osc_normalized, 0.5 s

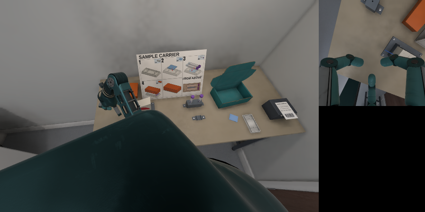R -8 477 906, -1 1 -100, 93 -35 -1, 44, tips 0 -30 136, 26 15 136, -26 15 137. Base. Head 64 60. Camera 59 60 1538, 22 45 -87, 90 -44 0

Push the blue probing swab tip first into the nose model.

done
